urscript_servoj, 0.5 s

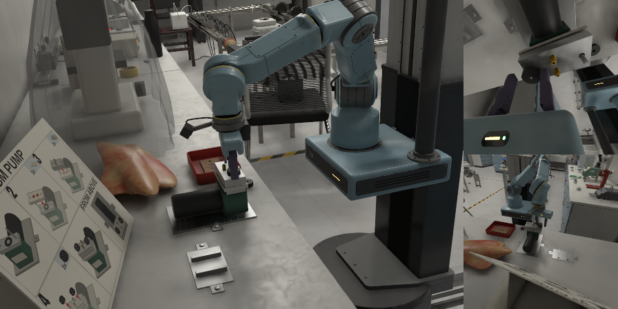R joints -64 48 -53 80 16 85 172, 535 339 122, -1 1 -100, -16 -99 -1, 40. Torso joints 399. Camera 754 1292 570, -21 -89 -40, -96 26 -8
servoj([-1.1189, 0.8438, -0.9299, 1.4025, 0.2718, 1.4776, 2.9955])
rq_move(113)
set_torso([0.399])

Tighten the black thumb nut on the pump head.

servoj([-1.0006, 0.7851, -0.7318, 1.3199, 0.1109, 1.4678, 2.2437])
set_torso([0.398])
